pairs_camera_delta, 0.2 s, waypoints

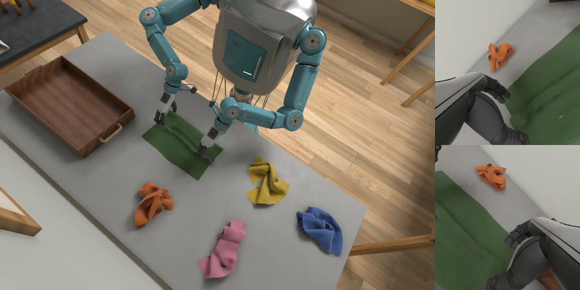R -225 -130 1078, -7 41 91, -60 71 -37, 69, tips 15 4 125, 21 89 126, 4 89 126. L -41 8 1026, -7 41 91, 60 -71 37, 70, tips 15 -4 124, 21 -89 125, 4 -89 125. Base. Camera 1792, 12 -47 -87

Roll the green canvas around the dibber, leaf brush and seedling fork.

R: position x=+2 y=+0 z=+0 rotation rx=+0.0 ry=+0.1 rz=+0.2 grip=+2 thumb thumb_x=+0 thumb_y=-3 thumb_z=+0 index index_x=+0 index_y=+3 index_z=+0 middle middle_x=+0 middle_y=+3 middle_z=+0 | L: position x=+3 y=+0 z=+0 rotation rx=+0.0 ry=+0.3 rz=+0.4 grip=-1 thumb thumb_x=+0 thumb_y=-3 thumb_z=+0 index index_x=+0 index_y=+2 index_z=+0 middle middle_x=+0 middle_y=+2 middle_z=+0 | base forward=+0 left=+0 turn_left=+0.0
